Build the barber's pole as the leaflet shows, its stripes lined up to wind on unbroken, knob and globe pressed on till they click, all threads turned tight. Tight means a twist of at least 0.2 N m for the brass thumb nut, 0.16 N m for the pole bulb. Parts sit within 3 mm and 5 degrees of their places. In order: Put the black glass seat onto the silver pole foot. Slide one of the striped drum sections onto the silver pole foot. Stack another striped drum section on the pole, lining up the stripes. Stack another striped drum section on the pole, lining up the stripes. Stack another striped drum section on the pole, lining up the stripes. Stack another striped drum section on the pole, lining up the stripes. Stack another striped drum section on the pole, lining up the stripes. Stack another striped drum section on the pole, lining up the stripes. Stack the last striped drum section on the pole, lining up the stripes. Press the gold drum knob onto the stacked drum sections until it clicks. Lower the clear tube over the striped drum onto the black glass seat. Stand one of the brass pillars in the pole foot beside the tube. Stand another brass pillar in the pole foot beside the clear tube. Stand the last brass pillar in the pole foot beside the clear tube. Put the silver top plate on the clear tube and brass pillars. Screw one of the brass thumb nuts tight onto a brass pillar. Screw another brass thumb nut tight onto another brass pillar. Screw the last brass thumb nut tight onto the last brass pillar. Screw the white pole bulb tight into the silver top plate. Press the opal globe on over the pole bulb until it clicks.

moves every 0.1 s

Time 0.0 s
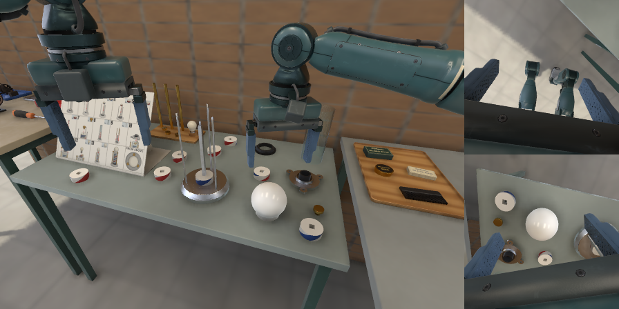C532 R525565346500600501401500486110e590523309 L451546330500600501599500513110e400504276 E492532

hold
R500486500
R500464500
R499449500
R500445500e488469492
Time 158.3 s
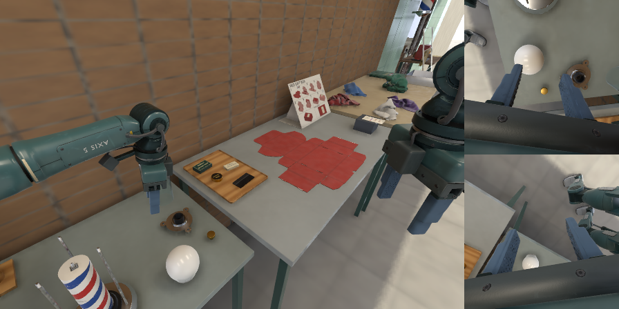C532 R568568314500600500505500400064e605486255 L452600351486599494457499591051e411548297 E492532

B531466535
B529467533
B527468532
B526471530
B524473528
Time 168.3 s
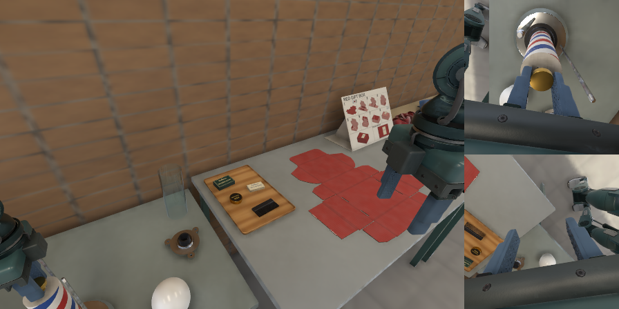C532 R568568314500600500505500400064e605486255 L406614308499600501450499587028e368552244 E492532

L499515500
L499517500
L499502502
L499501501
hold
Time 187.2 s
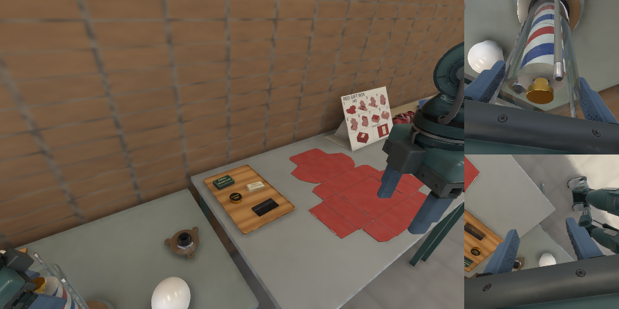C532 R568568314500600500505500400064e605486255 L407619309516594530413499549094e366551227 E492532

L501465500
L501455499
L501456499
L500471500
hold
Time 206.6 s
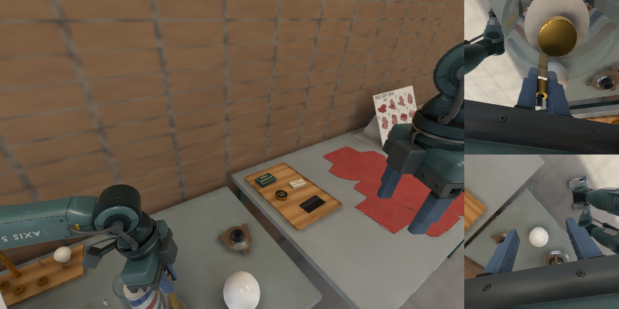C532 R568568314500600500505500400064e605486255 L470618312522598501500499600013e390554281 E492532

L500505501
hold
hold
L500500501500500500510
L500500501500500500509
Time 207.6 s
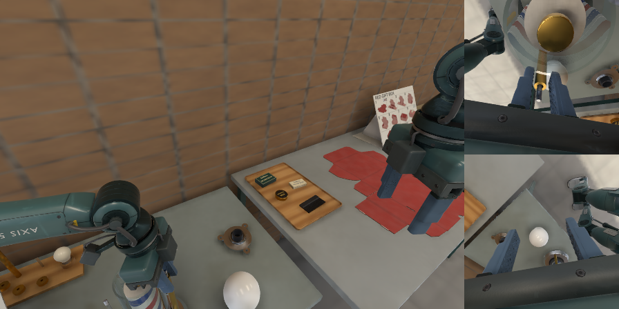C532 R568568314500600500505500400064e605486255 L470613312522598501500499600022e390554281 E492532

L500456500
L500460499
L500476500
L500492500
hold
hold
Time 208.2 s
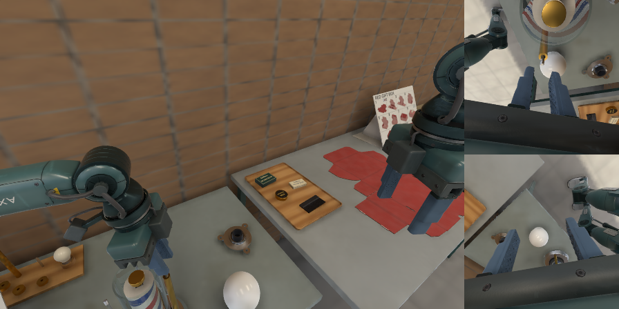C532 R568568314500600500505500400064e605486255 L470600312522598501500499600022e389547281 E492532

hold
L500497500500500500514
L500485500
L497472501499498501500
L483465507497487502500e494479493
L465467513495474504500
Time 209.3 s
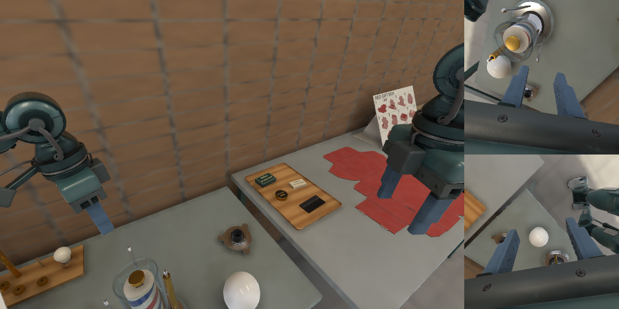C532 R568568314500600500505500400064e605486255 L437585323510599501423507563036e379538269 E492532

L437503522497453507500e493496488
L447517518498460506500
L460532514499469505500
L477537507500483503500
L492531503
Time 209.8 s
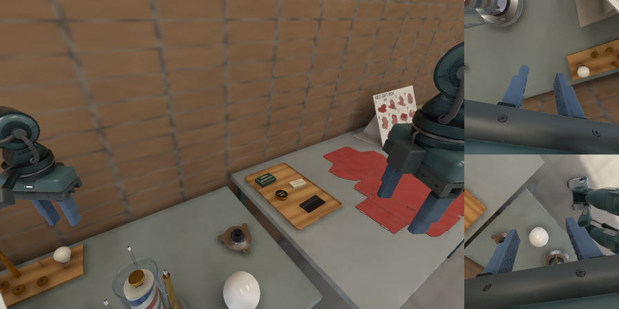C532 R568568314500600500505500400064e605486255 L412595332501600500400501504036e377541265 E492532

L500518500501500501500
hold
L501500500500500500500
L501500500
hold
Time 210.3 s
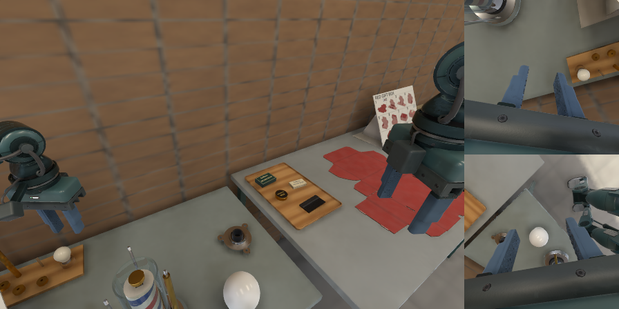C532 R568568314500600500505500400064e605486255 L412600332500600501400500503036e377542265 E492532

B498504500
B495511500
B492519500
B489526500
B487531500
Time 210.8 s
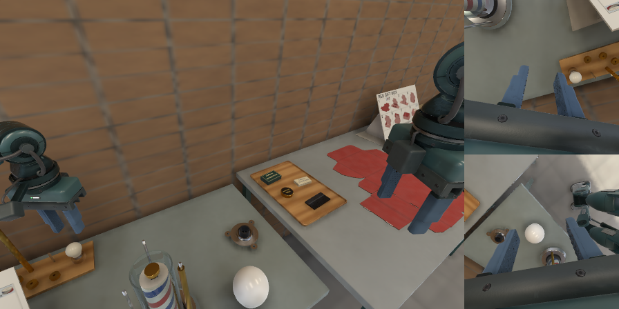C532 R568568314500600500505500400064e607486256 L412600332500600501400500503036e378542266 E492532

B486533499
B486532499
B487530500
B488526500
B491520500
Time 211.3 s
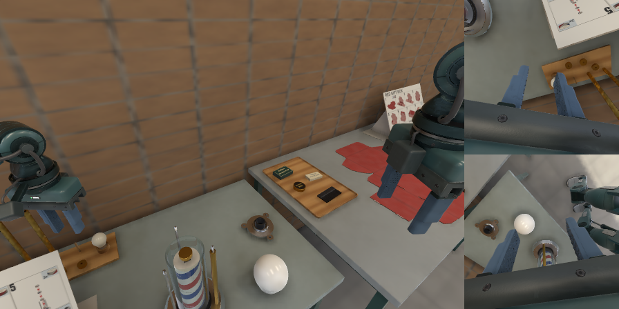C532 R568568314500600500505500400064e607486256 L412600332501600501400501503036e378542266 E492532

B495512500
hold
hold
hold
hold
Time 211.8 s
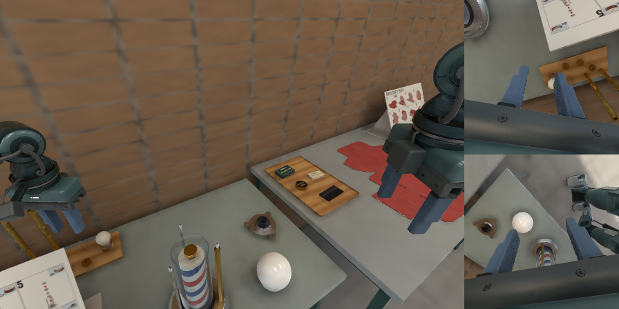C532 R568568314500600500505500400064e605486255 L412600332500600501400500503036e376542265 E492532

hold
hold
hold
L488502504500491501500
L473504509500480503500
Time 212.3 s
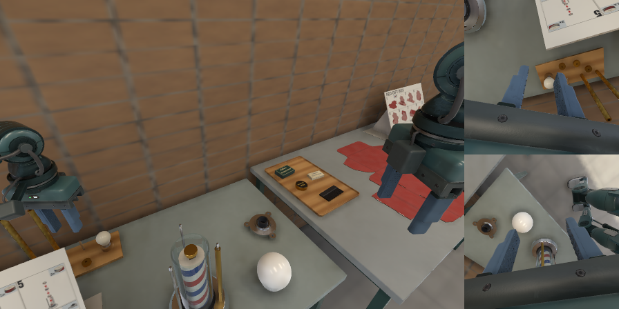C532 R568568314500600500505500400064e605486255 L409600333499600501400499495036e376542265 E492532

L458506514501469504500
L450506517502462505500
L445507518503459506500
L445507519503459506500
L445507519504458506500
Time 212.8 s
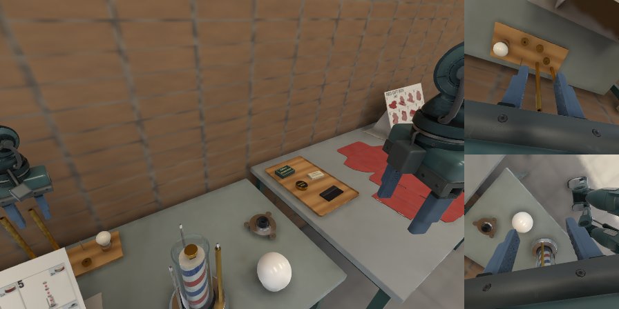C532 R568568314500600500505500400064e605486255 L382604342490599501428493431036e377544267 E492532

L444507519505458506500
L444507519507459506500
L446506519507461506500
L457505515506468505500
L470503511505477504500
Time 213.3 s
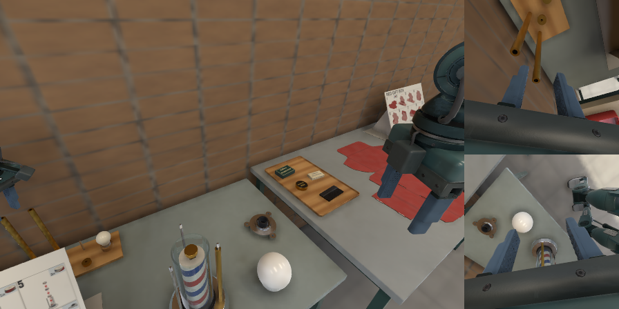C532 R568568314500600500505500400064e605486255 L356607350481598501487498401036e385547276 E492532

L485501506503488502500
hold
L500500501
hold
L498502500500501501497
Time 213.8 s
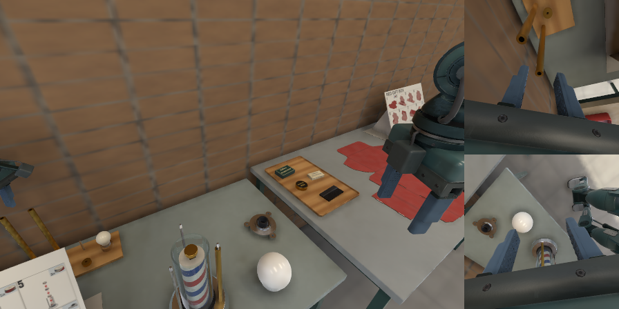C532 R568568314500600500505500400064e605486255 L354608351480598501493500400036e387548279 E492532

L491511501501501501497
L485520502
L488524502501500501497
L494525501
L497524501500500500496
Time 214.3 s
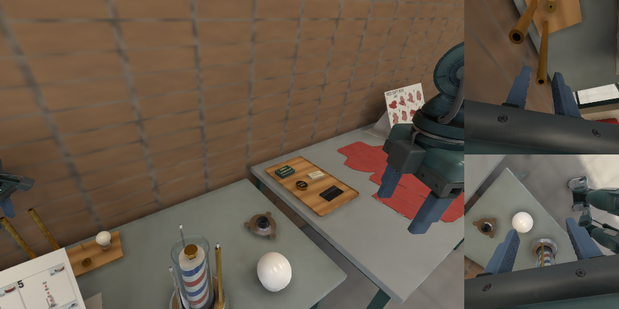C532 R568568314500600500505500400064e605486255 L349618352478598502493501400026e391553282 E492532

L498522501500500500500
L499514501
L499505500
hold
L500500500500500500496
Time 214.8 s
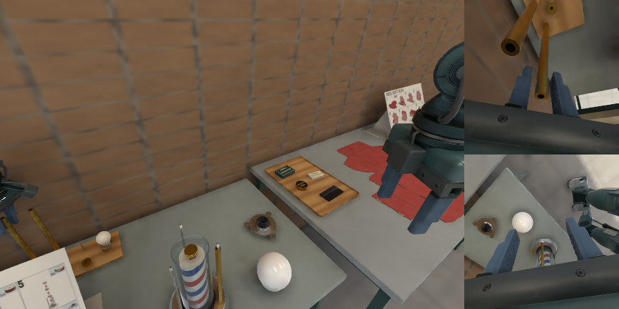C532 R568568314500600500505500400064e605486255 L348623352478598502493501400022e395557286 E492532

L500500500
L500500500500500500496
hold
L500499500500500500496
hold
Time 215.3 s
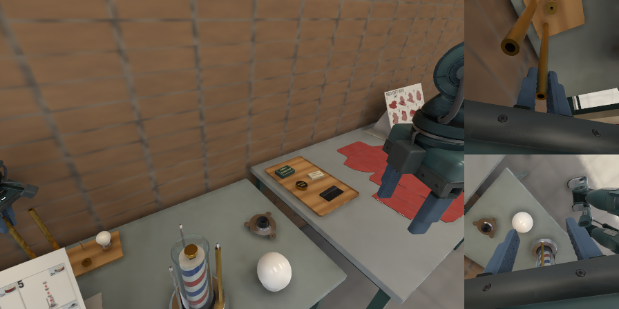C532 R568568314500600500505500400064e605486255 L348623352478598502493501400014e395557285 E492532

L500500500500500500496
hold
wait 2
L500490500
L500479501
L500466500
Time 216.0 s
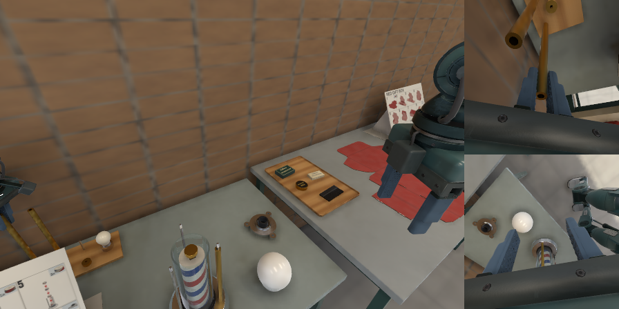C532 R568568314500600500505500400064e605486255 L348619352478598502493500400013e393554284 E492532

L503458500500501500500
L511452497499508499500
L521449493498515498500
L529448490498520497500e478472475
L534446490498522496500e485472478
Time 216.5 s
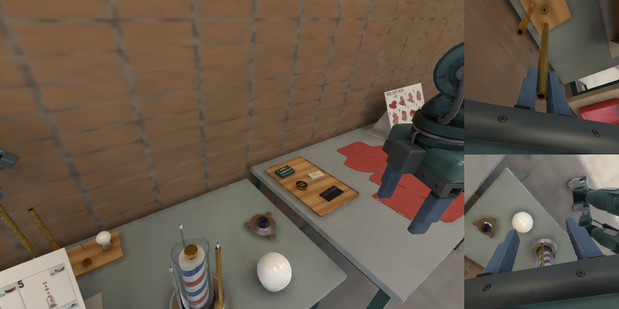C532 R568568314500600500505500400064e605486255 L356594350480598504474499403013e383541274 E492532

L536447490497523497500
L536448490497524497500
L537446490498525497500
L538449489499524497500
L542452488499525497500
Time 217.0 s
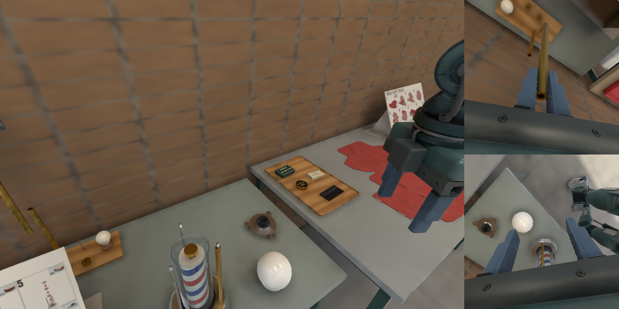C532 R568567314500600500505500400064e605486255 L375566344487599508436498423013e380529267 E492532

L547458486499526498500
L553466485500527498500
L557475484500527498500
L560485482500526498500
L562492482500525498500
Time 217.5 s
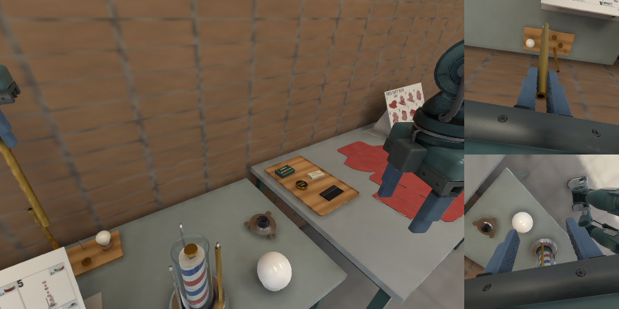C532 R568567314500600500505500400064e605486255 L402550335494599512408499461013e380524265 E492532

L563497482500525498500e504495505
L564499482501525498500e506494507
L564500481502524498500e508494510
L564501481502524498500
L564500481502524499500
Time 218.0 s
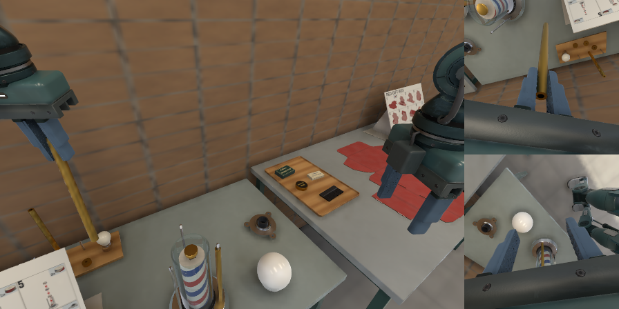C532 R568568314500600500505500400064e605486255 L435549325502599515400501505013e383522269 E492532

L564501481502524499500
L565500481502524499500
L561500482503523499500
L550500485503519499500e523490517
L534500489502513500500
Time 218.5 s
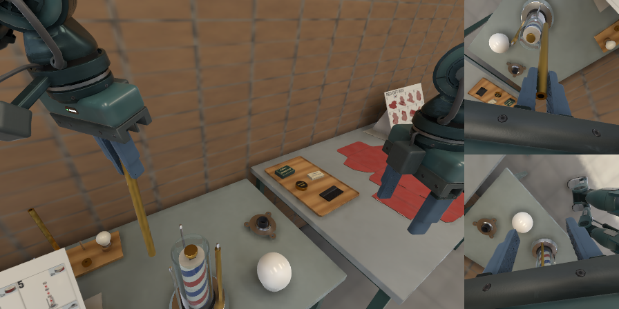C532 R568568314500600500505500400064e605486255 L466549316509598518410500544013e394518280 E492532

L517500494
L506500498500502499500
hold
hold
L501514501500501500500
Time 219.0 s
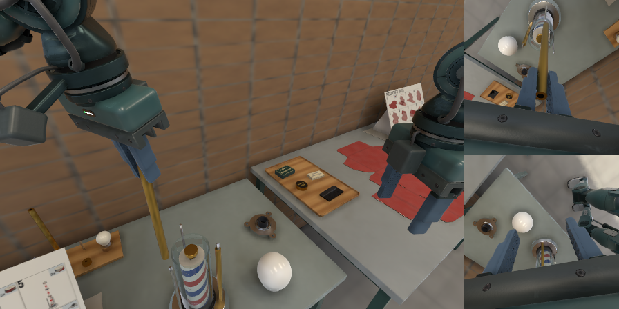C532 R568568314500600500505500400064e605486255 L471549314511598518413500549013e397517281 E492532

L502526500501501500500
L501521500
hold
L500500500500500499500
hold
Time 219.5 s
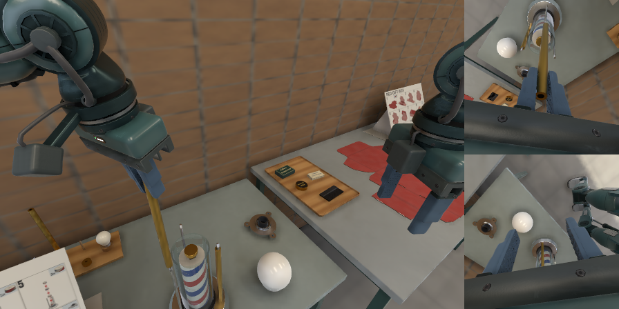C532 R568568314500600500505500400064e605486255 L471557315511598519413500550013e396521282 E492532

hold
hold
L500501499
L500502499
L499504500
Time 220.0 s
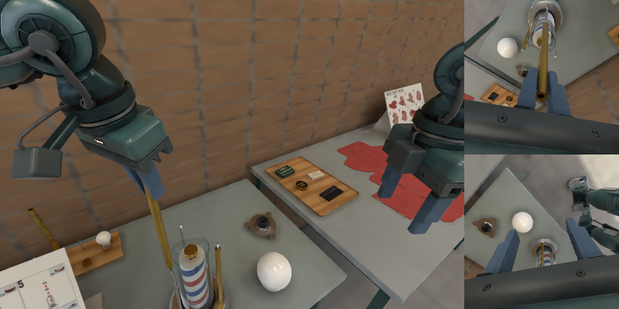C532 R568568314500600500505500400064e605486255 L471557314512597519413500550013e395521282 E492532

L499505500
L500506500
L500505500
L500505500
L500506500
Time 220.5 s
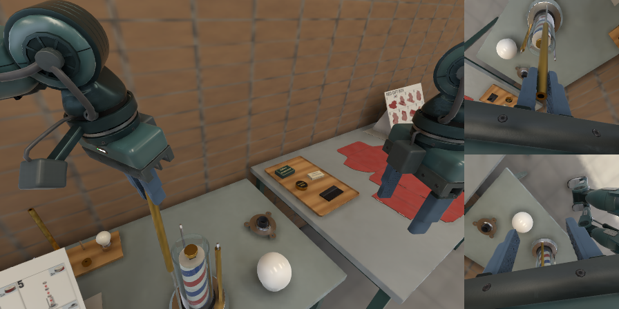C532 R568568314500600500505500400064e605486255 L471560315511598519413500550013e395522282 E492532

L500506500
L500505500
L500500500
hold
hold
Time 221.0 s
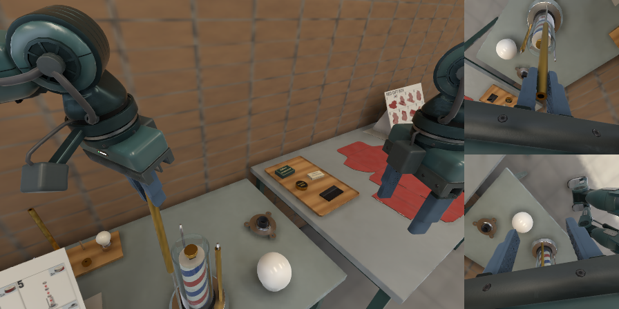C532 R568568314500600500505500400064e605486255 L471561315512597519413501550013e395523282 E492532

hold
hold
hold
L500500501
L500500503
L500500504
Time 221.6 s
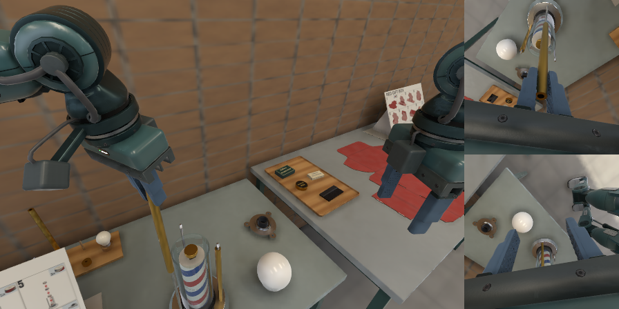C532 R568568314500600500505500400064e605486255 L471561315512598518414501550013e395523282 E492532

L500500502
L500500498
L500500495
L499500496
L497500500
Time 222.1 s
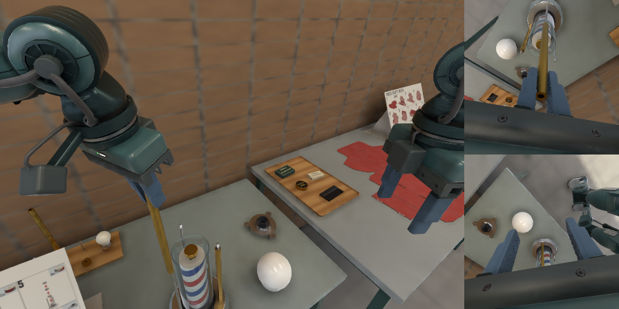C532 R568568314500600500505500400064e605486255 L471561314512597519413500550013e394523282 E492532

L497500503
L499500502
L503500501
L505500500
L505500500
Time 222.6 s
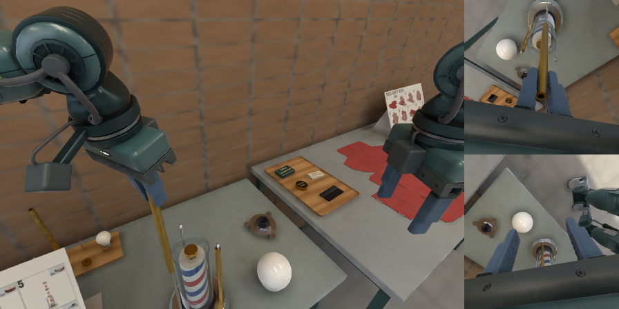C532 R568568314500600500505500400064e605486255 L472561315511598519413500550013e395523282 E492532

L500500500
L497502500
L497504500
L499505500
hold
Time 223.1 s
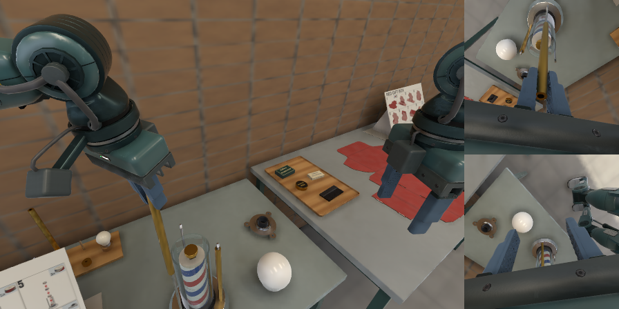C532 R568568314500600500505500400064e605486255 L471563315512597519413501550013e394524282 E492532

L500501500500500501500
hold
hold
L500501500
L500509500
L500521500
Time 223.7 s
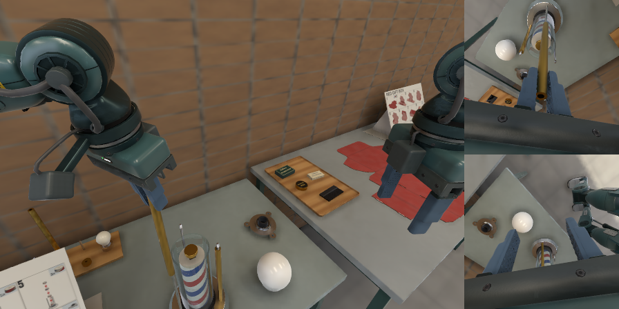C532 R568568314500600500505500400064e605486255 L471564315511598519413500550013e395524283 E492532

L499534500
L499544500
L499549500
L499550500
L499550500
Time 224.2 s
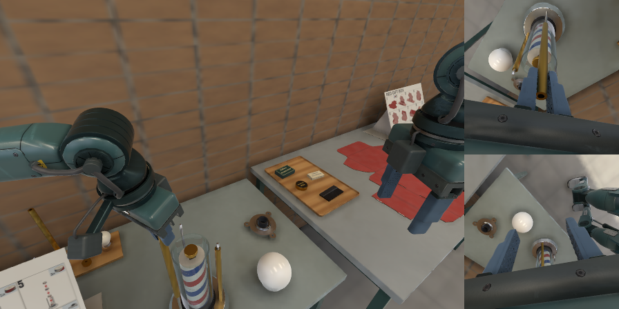C532 R568568314500600500505500400064e605486255 L471587315511598519414500550013e393536284 E492532

L499549501
L498550501500500501497
L498549501
L498543502
L498534502501500500497
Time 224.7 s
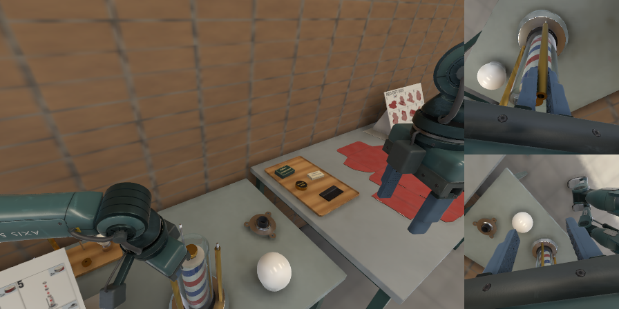C532 R568568314500600500505500400064e605486255 L471613315511598519414500551013e393550285 E492532

L498522501501500500497
L498512501
L498505502500499500497
hold
hold
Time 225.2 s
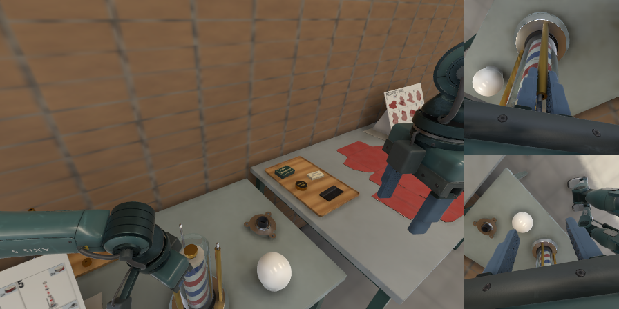C532 R568568314500600500505500400064e605486255 L471619315511597520414500550013e393553285 E492532

hold
L500500500500500500497
hold
hold
hold
L500500500
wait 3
L500500500500500500509
hold
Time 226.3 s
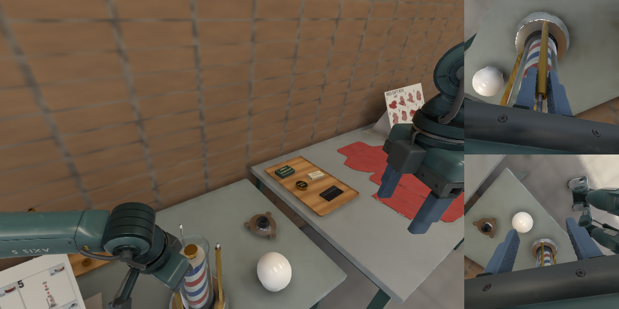C532 R568568314500600500505500400064e605486255 L471619314511597520414500550020e394553285 E492532

hold
hold
L500498500
L500484501
L499467502
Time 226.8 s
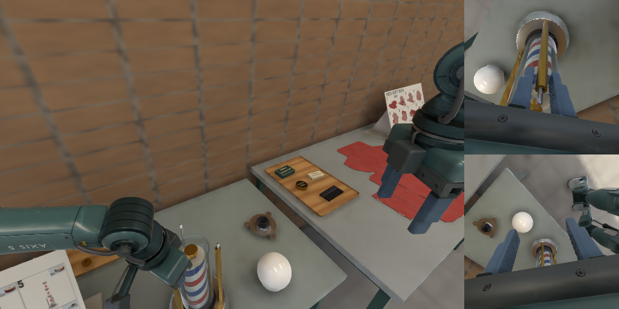C532 R568568314500600500505500400064e605486255 L471614315511597520414500550022e393552285 E492532

L499457501
L500458500499500500500
L500473500
hold
hold
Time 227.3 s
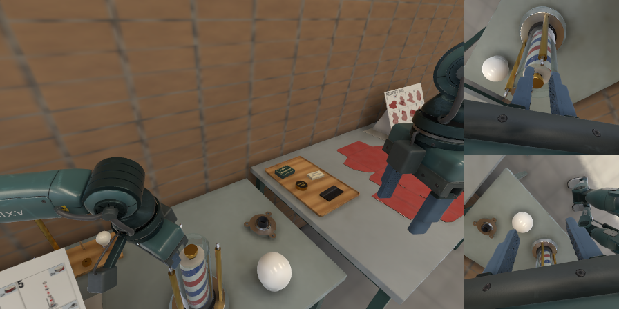C532 R568568314500600500505500400064e605486255 L471600315511598519414500550022e393544285 E492532

hold
L500500500
hold
L499499501500499500514
L489496505499494500500
L476491511498487500500
L462485516497479500500
L451481521496473500500e481489479
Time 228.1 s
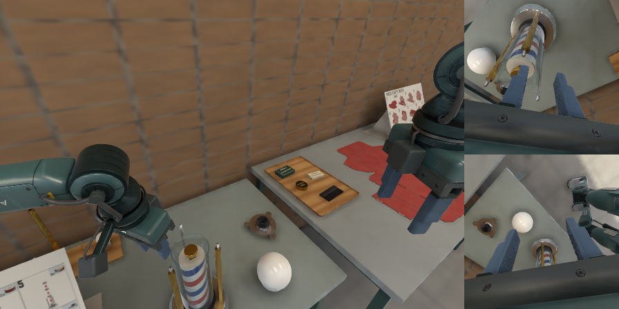C532 R568568314500600500505500400064e605486255 L462597319508598518406501534036e388543280 E492532

L445481523495470500500e480489477
L444483524496470500500e484493480
L444487524497470500500e488494483
L443490524497469501500
L443494524497469502500
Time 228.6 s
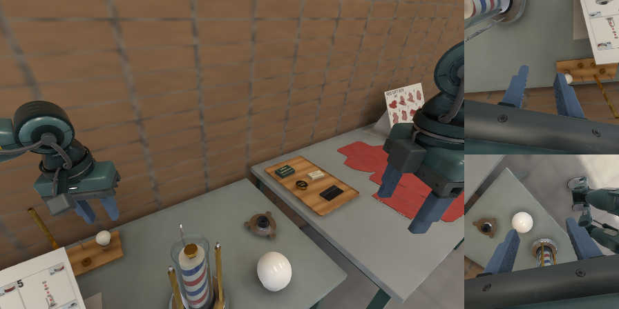C532 R568567314500600500505500400064e605486255 L432588331500599513402503479036e380538270 E492532

L443497525498470502500
L442502525499470502500
L442505524500469503500
L444509524501469503500
L444514524501469503500
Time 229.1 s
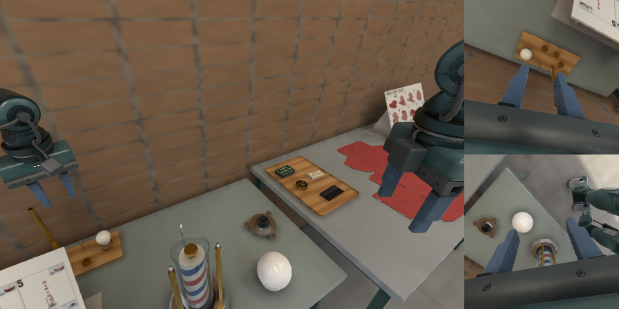C532 R568567314500600500505500400064e605486255 L402589344491599508429499429036e380539270 E492532

L446520524501470503500
L447525523501469504500
L449529522502470505500
L451530522503471505500
L460525518503476504500
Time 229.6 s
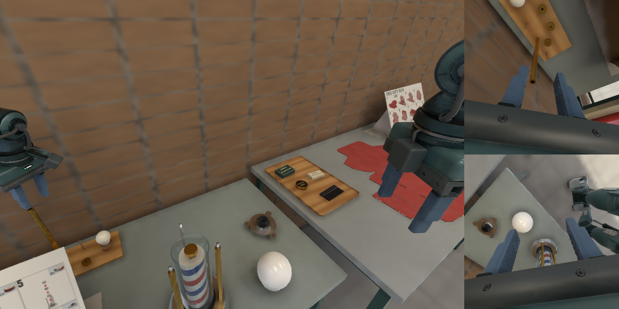C532 R568567314500600500505500400064e605486255 L374602355482598502477498403036e387545279 E492532

L473518514503483503500
L487510508502492502500
hold
L500500501
hold
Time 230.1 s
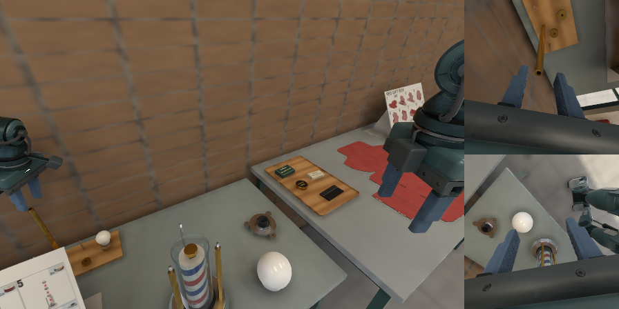C532 R568567314500600500505500400064e605486255 L366607359480598501493500400036e393548285 E492532

L499501501500500501497
L493510502
L487521503500500501497
L488526503
L494525502501500500496
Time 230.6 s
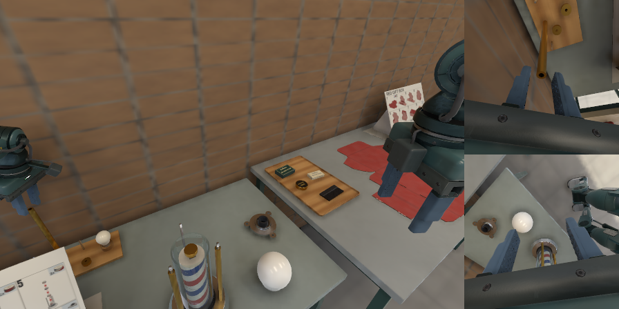C532 R568567314500600500505500400064e605486254 L362614360478598501493500400030e397552288 E492532

L497523501
L498522501
L499516500
hold
hold
